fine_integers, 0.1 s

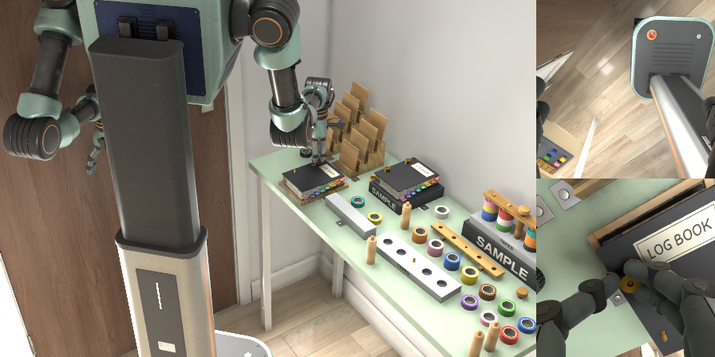R 449 -274 59, -5 -2 -100, -94 -35 5, 7, tips 0 -13 145, 12 7 145, -12 14 146. L 140 242 139, -1 1 -100, -2 -100 -1, 126, tips 0 75 145, 12 -74 147, -12 -74 147. Base. Camera -1226 -571 1206, 78 21 -58, 25 -97 -2
44864,-27427,5891,25404,-17693,-463,651,0,-1326,14470,1152,685,14492,-1151,1385,14618,14021,24199,13853,-31313,335,114,12610,0,7514,14544,1151,-7409,14653,-1151,-7409,14653,0,0,0

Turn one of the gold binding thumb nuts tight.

44642,-27345,5787,24261,-19263,-528,0,0,390,13639,1152,-194,14021,-1151,-186,13980,13985,24247,13838,-31325,335,104,12610,0,7516,14543,1151,-7410,14652,-1152,-7410,14652,-11,-5,-3
